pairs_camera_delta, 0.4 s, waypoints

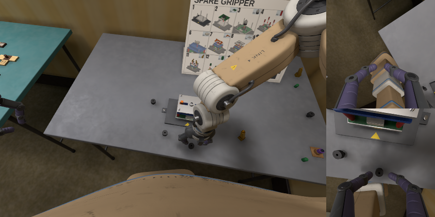R 115 129 587, -1 50 87, 100 7 -3, 36, tips 0 -26 146, 0 26 146. L -423 46 442, 0 50 86, 63 -67 39, 16, tips 0 17 146, 0 -16 146. Base. Head -5 60. Camera 623, 0 -50 -87

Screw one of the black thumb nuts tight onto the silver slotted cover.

R: position x=-5 y=+15 z=+17 rotation rx=-0.1 ry=+0.1 rz=-0.1 grip=+1 thumb thumb_x=+0 thumb_y=+0 thumb_z=+0 index index_x=+0 index_y=+0 index_z=+0 | L: position x=+0 y=+0 z=+0 grip=+1 thumb thumb_x=+0 thumb_y=-1 thumb_z=+0
